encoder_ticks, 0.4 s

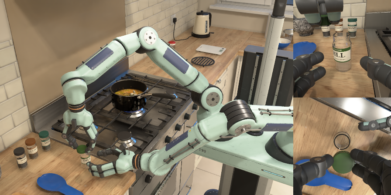R joints 43 26 22 80 -54 82 -149, 548 -578 135, 0 -1 -100, -34 94 -1, 31, tips 0 -27 176, 15 23 177, -15 29 178. L joints -41 81 9 75 -32 -40 106, 513 -537 47, 20 -96 -21, -98 -21 0, 65, tips 0 45 177, 15 -43 178, -15 -43 178. Torso joints 529. Camera 1282 135 911, -76 -43 -49, -49 87 0
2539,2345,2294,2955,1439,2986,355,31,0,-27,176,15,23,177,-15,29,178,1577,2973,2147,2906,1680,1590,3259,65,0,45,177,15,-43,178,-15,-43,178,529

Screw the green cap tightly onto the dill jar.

2539,2345,2294,2955,1439,2986,355,16,0,0,165,15,3,170,-15,6,170,1558,3039,2161,2777,1617,1656,3297,58,0,41,177,15,-39,178,-15,-39,178,529
